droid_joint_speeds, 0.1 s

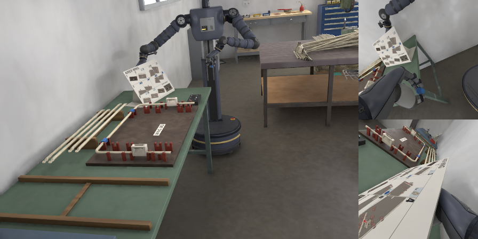R joints 12 55 -2 85 46 -62 14, 542 -540 953, 0 0 -100, 96 -27 0, 11, tips 15 32 124, 24 58 125, 7 59 125, -10 43 56, -22 42 51. L joints 37 30 -58 116 60 -71 -18, 390 3 952, 0 0 -100, -12 99 0, 12, tips 15 -32 124, 23 -59 125, 6 -58 125, -10 -42 57, -22 -41 51. Torso joints 801. Base. Camera 3018 -73 1562, -92 -9 -37, -5 99 -11

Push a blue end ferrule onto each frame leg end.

[0.01, -0.01, -0.01, -0.01, 0.00, 0.00, 0.00, 1.00, 0.000, 0.000, 0.000, 0.000, 0.000, 0.000, 0.000, 0.000, 0.000, 0.000, 0.000, 0.000, 0.000, 0.000, 0.000, 0.00, 0.00, 0.00, -0.01, 0.01, 0.00, -0.01, 1.00, 0.000, 0.000, 0.000, 0.000, 0.000, 0.000, 0.000, 0.000, 0.000, 0.000, 0.000, 0.000, 0.000, 0.000, 0.000, 0.000, 0.014, 0.000, 0.06]
